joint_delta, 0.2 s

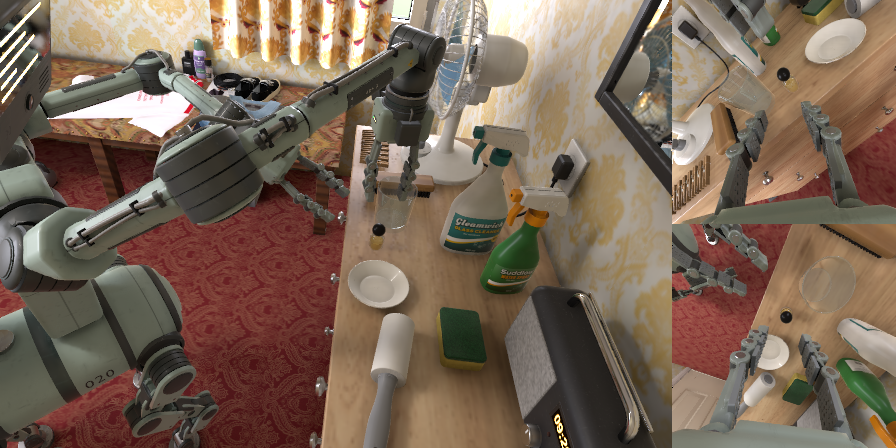R joints -33 139 36 67 129 -98 130, 574 -399 150, 0 0 -100, 86 -52 0, 46. L joints 96 2 -83 96 -126 54 28, 541 -299 69, 49 -69 -53, -87 -35 -34, 50. Torso joints 220. Camera 89 -782 609, 52 53 -67, 77 -64 9

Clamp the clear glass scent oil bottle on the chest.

R496501492507504514569500 L449501510506428464571500
